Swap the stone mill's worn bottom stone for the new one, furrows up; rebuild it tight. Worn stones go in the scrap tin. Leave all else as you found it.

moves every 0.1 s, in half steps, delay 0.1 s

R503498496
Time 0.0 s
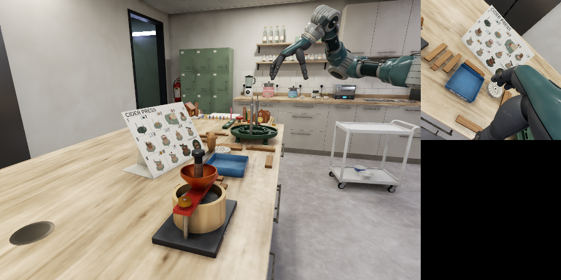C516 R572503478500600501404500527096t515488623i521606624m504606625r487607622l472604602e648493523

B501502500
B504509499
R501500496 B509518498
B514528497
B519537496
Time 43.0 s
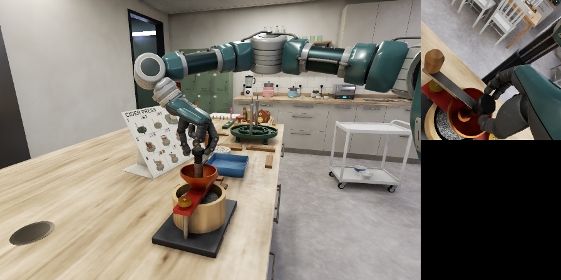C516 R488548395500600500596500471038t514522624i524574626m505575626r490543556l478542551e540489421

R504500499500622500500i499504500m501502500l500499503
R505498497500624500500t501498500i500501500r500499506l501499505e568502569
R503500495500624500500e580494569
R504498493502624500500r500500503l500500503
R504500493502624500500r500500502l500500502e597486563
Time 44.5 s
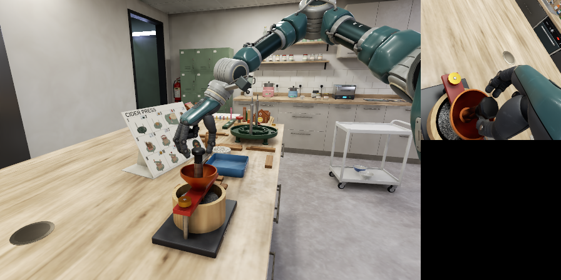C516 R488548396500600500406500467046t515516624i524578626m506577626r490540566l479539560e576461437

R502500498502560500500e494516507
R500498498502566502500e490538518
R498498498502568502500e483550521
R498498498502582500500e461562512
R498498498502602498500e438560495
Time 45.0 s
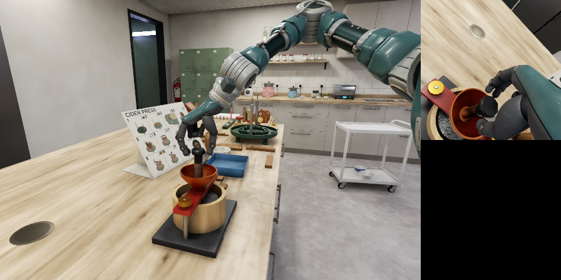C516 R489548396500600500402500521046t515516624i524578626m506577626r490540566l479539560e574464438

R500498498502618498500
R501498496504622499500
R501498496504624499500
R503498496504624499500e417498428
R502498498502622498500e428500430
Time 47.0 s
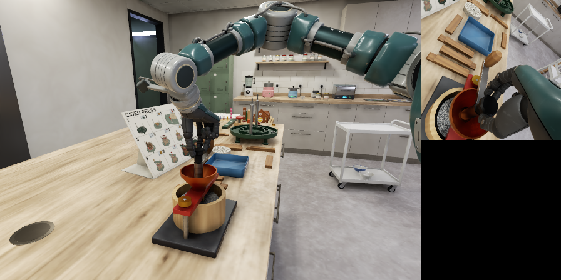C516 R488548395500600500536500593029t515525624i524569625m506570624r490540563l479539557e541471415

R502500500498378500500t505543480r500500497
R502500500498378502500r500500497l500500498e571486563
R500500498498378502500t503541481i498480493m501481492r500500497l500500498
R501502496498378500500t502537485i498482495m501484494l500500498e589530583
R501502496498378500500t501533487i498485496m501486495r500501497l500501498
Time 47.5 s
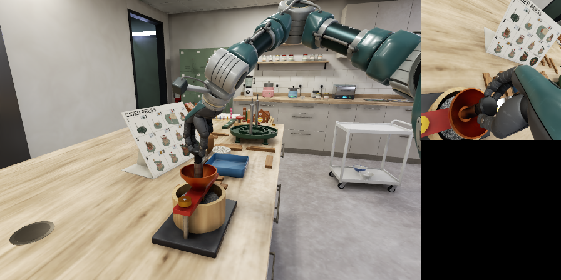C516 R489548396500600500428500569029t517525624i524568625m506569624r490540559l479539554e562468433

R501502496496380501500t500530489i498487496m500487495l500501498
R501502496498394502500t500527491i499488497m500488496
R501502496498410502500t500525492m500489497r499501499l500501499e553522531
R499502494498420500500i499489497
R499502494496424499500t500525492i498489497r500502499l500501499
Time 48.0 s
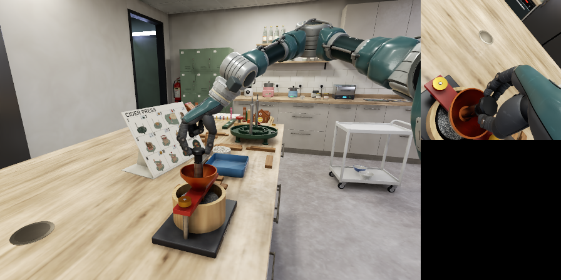C516 R489548396500600501400500494030t516524624i524568625m506570625r490541557l478541551e577475444

R499502494496426499500t502529490i498488497m500487496e514550519
R499500494496428499500t503533488i498486496m499485495e506576522
R499500494498424500500t503536486m499485494e494590517
R499500496498416500500
R499500494496410499500t503535487i498486496m500486495
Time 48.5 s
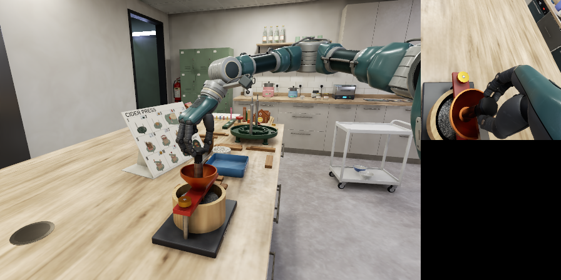C516 R489548396500600501424500435029t515524624i524567625m505568624r490543556l478542551e579487448

R499498496496398499500
R499498496496386499500
R499498496496378499500t503533488
R499498494496378497500e400516441
R499498494498378498500t502531489i498487496m500487495
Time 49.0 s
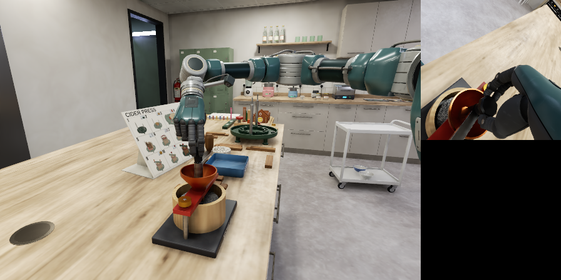C516 R489548396499600501508501400029t515524624i524568625m506569625r490543556l478542551e564498442

R499498496498376498500e405496424
R501498496498376498500e418486424
R501498496498378498500t501531489e430458424
R501498496498378498500i497485496m500485495e447440430
R501496496498380500500t501532488e463446443
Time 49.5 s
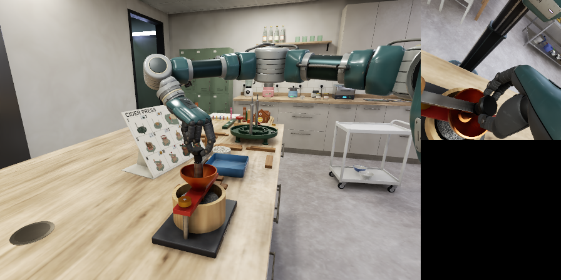C516 R489548396500600500591500459029t516525624i524569625m506570625r490543556l478542551e543495425

R503496496500416498500
R503498496500462498500
Rt502530489m500484494
hold
hold
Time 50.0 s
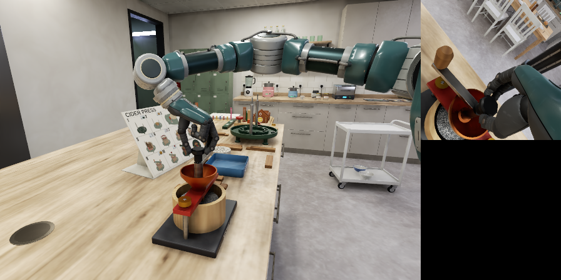C516 R489548396500600499600500506029t514525624i524569625m506570625r490543556l478542551e538487418

Rt503529490i498485496
hold
hold
R503498496
Rt503528490i498486496m500485494
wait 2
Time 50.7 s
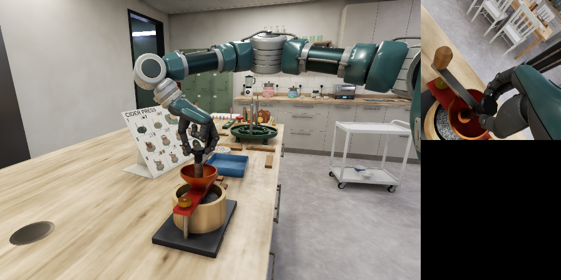C516 R489548396500600500600500506029t514525624i524569625m506570625r490543556l478542551e538487418

R503494496
R503490496
R501490496e497490493
R501492496t504529490
R501494496
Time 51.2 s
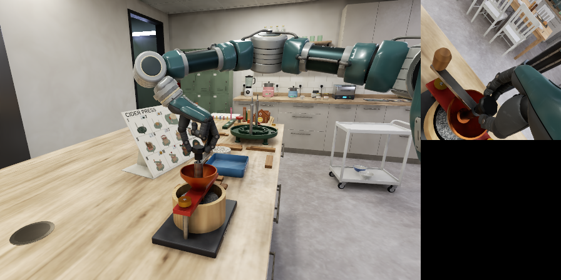C516 R489547396500600500600500506029t515525624i524569625m507570625r490543556l478542551e538486418

hold
hold
hold
R503498496
R503490496
R503476496e500478492
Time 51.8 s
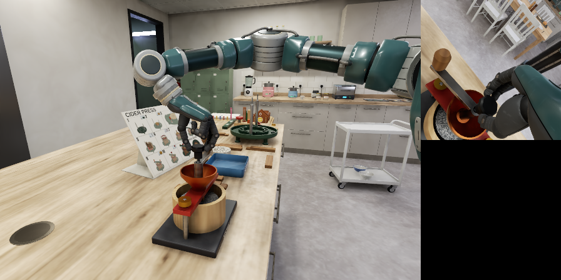C516 R489546396500600500600500506029t516525624i524569625m507570625r490543556l478542551e538485418

R503468496502512500500e502472492
R503468496502534500500e504482499
R502474498500554500500e508496510
R500478500500566500500e516504520
R502482498500572500500e519504526
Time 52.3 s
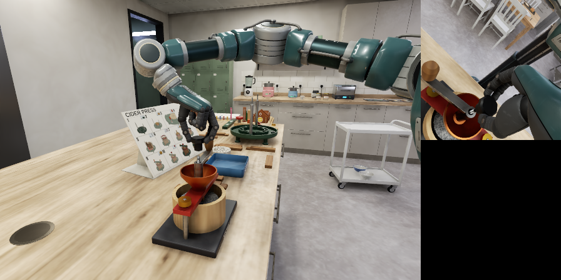C516 R489539396500600500598500480029t516525624i524569625m507570625r490543556l478542551e541481419

R503484495502574500500e525500530
R503482495502572500500e530496533
R503482495500568500500e534494533
R503486496500568500500e538494536
R503490496500570500500
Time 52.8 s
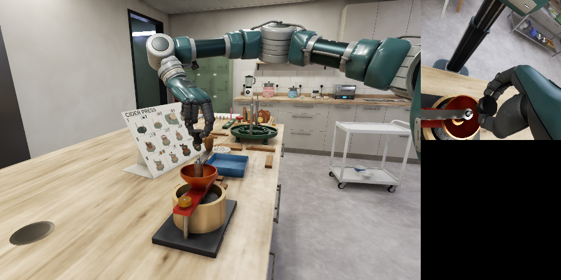C516 R489536396500600500571500430029t516525624i524569625m507570625r490543556l478542551e547480426

R503492496502572500500e550510547
R503492496502572500500e554510546
R503494496500572500500e555500540
R503492495500574500500
R503492495500566500500
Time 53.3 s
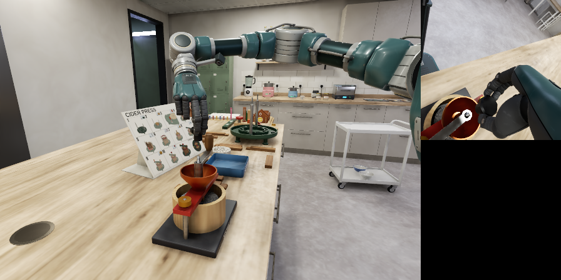C516 R489534396500600500517500401029t516525624i524569625m507570625r490543556l478542551e560480437

R503494495500554500500
R501498496500534500500
R501498496500516500500
hold
hold
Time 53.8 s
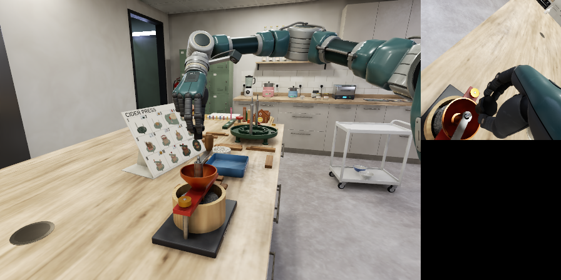C516 R489532396500600499477499403029t516525624i524569625m507570625r490543556l478542551e569478442

hold
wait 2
R500500498
hold
hold
R503498496502500500500
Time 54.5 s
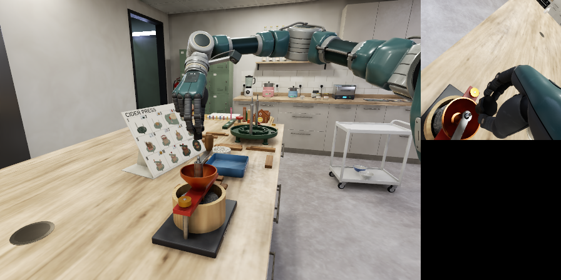C516 R489533396500600499477499403029t516525624i524569625m507570625r490543556l478542551e569478442

hold
R505498497500502500500
R518500489500512500500e521494508
R537504479500524500500e544486515
R559510469502540500500
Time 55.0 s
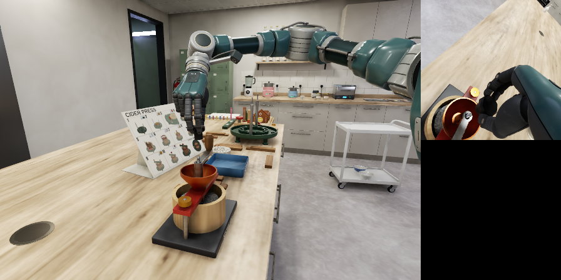C516 R490533396501600500474500403029t516525624i524569625m507570625r490543556l478542551e571478442

R573522464502554500500
R571532463502564500500e582506527
R562542466500566500500e565518521
R547548471500566500500e547526518
R537552477500564498500e528526512
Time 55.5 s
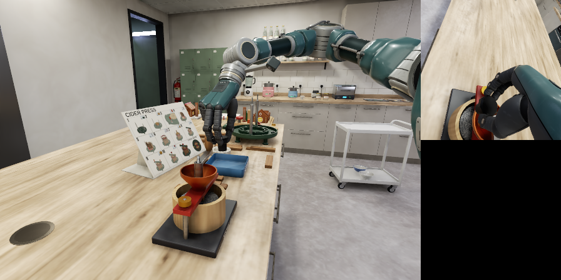C516 R506539388500600500434500425029t516525624i524569625m507570625r490543556l478542551e589476448

R530558482502564498500e514538513
R526560485502566500500e498546510
R521560488502568502500
R516560491502568502500
R514562491502566500500
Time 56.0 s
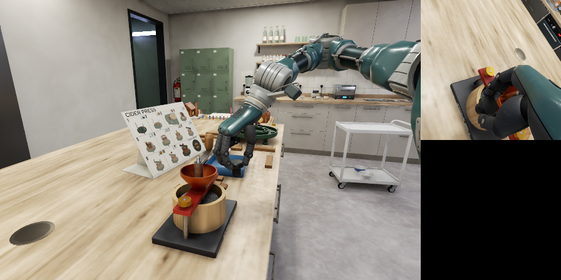C516 R513554384501600500404501472029t516525624i524569625m507570625r490543556l478542551e591485451

R515562489502566500500
R517564489502566502500
R518564489502566502500e418544473
R520568490502566500500
R521572488502566500500
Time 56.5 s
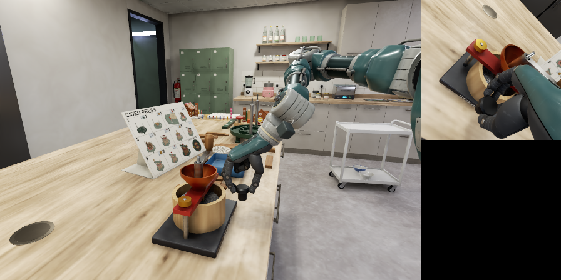C516 R517571382500600500404500528029t516525624i524569625m507570625r490543556l478542551e574495447

R521580488502564500500
R521582488502560500500e439580459
R518570491502544500500e458562465
R512552492502524500500
R507534495502510500500
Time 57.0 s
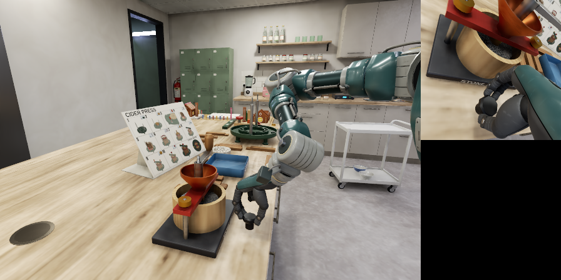C516 R522590379500600500431500572029t516525624i524569625m507570625r490543556l478542551e556513437

R505526497
R500514498
R500506498
hold
hold
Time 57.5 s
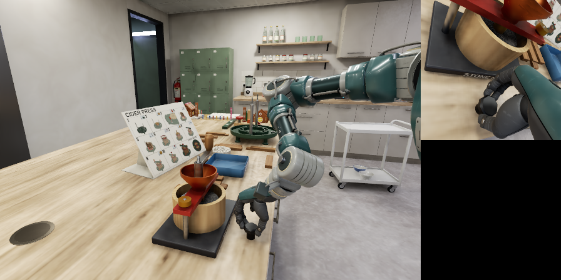C516 R523596379500600500434499575029t516525624i524569625m507570625r490543556l478542551e555518435

Rt501517496i499492498m499491498
Rt500502500i500499500m500499500
Rt500499500i500501500m500501500
Rt500499500i500502500m501502500
Rt500499500i500502500m500502500
Rt500498500i500503500m500502500
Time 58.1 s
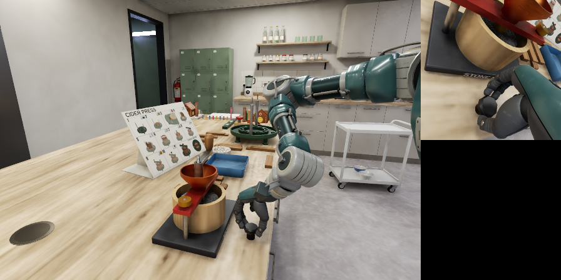C516 R523596379500600500434499575034t515522625i524571625m507572626r490543556l478542551e555517435

Rt500492500i500508500m500508500r500498502l500499501
Rt500492500i499508500r500498506l501498505
Ri499505500m500505500r500500505l500499504
Rr500499503l501498504
Rr500500502l500499504
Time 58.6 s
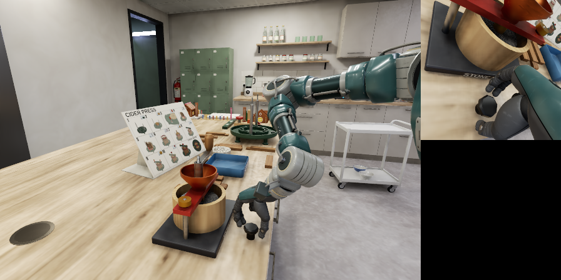C516 R523596379500600500434499575050t515514625i524579625m507580626r490541561l478540555e555517435

Rl501499504
Rr500500502l500501503
Rr500500502l500500502
Rl500500501
Rr499500502
hold
Rr500500502
R501496496t500503500i500498500m500497500
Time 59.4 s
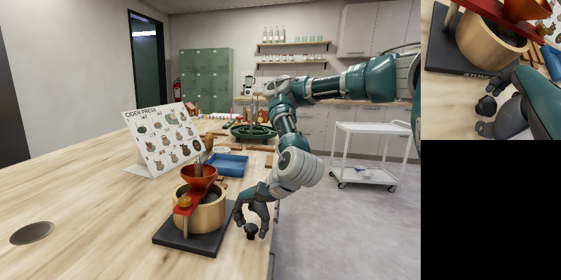C516 R523596379500600500434499575051t515514625i524579625m507580626r490541565l478539560e555517435

R500482498t500508500i500492500m500492500
R500464498t500509500i500491500m500491500
R500446502509496508500t500511498i500495499m500495498r500500499l500500499
R496434509519490518500t499500500i500499500m500498500r500499500l501500500e492464500
R487434522532482531500t500503500i500496500m500496500e485462495
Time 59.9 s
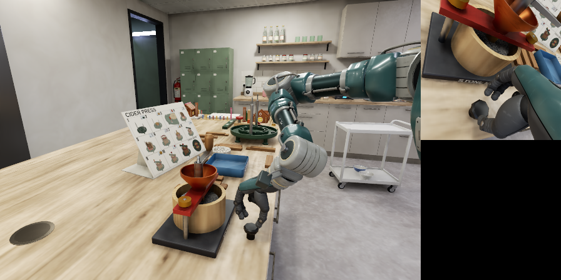C516 R522588380496600504433494574032t515524624i524571625m507571625r490541566l478539559e556515436

R481442535542476543500e488470498
R479450541545474550500t500506499i500497499m500497499e498486502
R479454541542474553500t502524493i499489497m499489496r500501498l500500498e522512515
R482460539538474555500t500503500i500499500m500498500r500501500l499500500e554538534
R484464540535474556500t501510497i499494499m500494498r500501498l500501498e575546542
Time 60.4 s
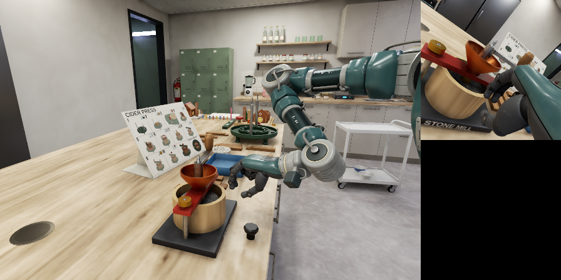C516 R516573390455584531432445549011t516537621i523563624m506563623r490540565l479539559e554510436

R483464543535474558500t499488503i501505502m500506502r500500501l500500501e583534543
R481460545532474562500t499491502e588524540
R476458548530474563500i501505501m500505502e594518540
R476458550526474562500e593516533
R479462543521478549500e577510524
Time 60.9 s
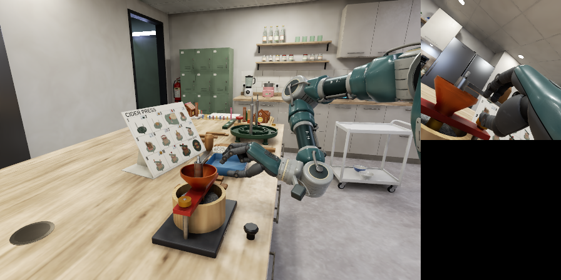C516 R509561402415539535464408515025t515527624i524567625m506567625r490540566l479539559e574518446

R485470532514486533500e554510513
R491482516507492518500e529506506
hold
hold
R501498496
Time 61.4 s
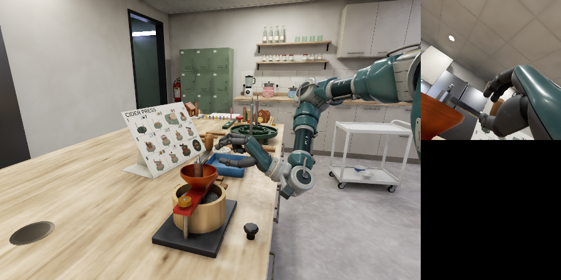C516 R506556408406518528483402505026t515526624i524567625m506567625r490540566l479539559e586520449

hold
R491506502498496502500e506506499
R478514510495490503500e514510501
R465518513496488501500e516516499
R459514512498492502500e507516497
R463510509500496500500e497514495
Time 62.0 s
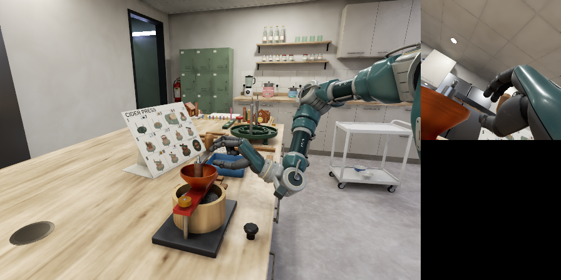C516 R500559410404517522484402506026t515526624i524567625m506567625r490540566l479539559e588521449

R471506504e491506496
R484502499
hold
hold
hold
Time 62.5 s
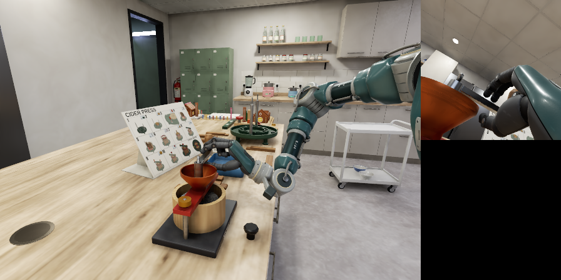C516 R495560412404517521483402506026t515526624i524567625m506567625r490540566l479539559e586523448

Rt500502500i500499500m500498500
Rt500506500i500496500m500495500
Rm500495500
Rt500505500i500495500m500495500
Rt500504500i500495500m500495500
Rt500504500i500495500m500495500
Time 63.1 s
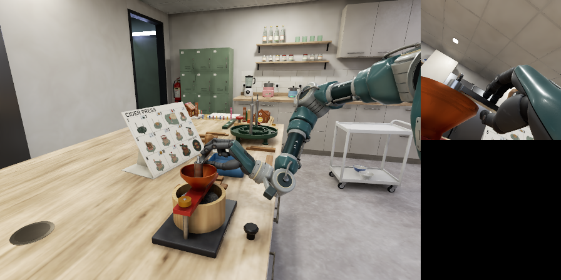C516 R495560412404518521483402506016t515532624i524563625m506562625r490540566l479539559e586523448

Rt500504500i500495500m500499500
Rt500504500
R500500498t500504500i499500500
Rt500504499i499496499m500496499
Rt502521491i497487495m499487494r500500498l500501498
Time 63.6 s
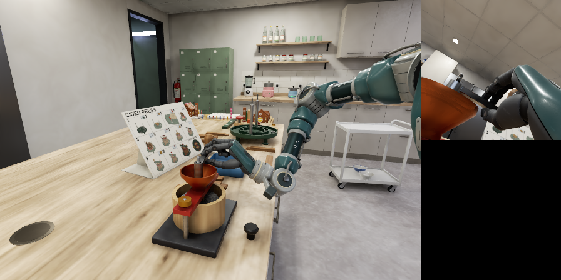C516 R495560412404517521483402506008t515537625i524560626m506561626r490540566l479539559e586523448

Rt505536480i496478490m499480489r500500497l501500497
Rt506541474i495476488m498478487l501500497
Rr500500497l501501497
Rr500500497l501500498
Rm499479489l500500498
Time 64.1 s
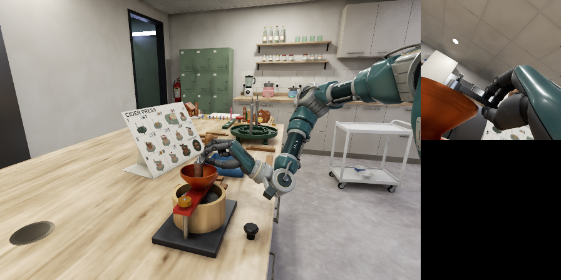C516 R495560412404517522484402506004t516539624i526557625m507558625r491540562l479540556e586523448

Rr499500497l500500498
hold
R503484495r500501497l500501498
R503464496
R501438496
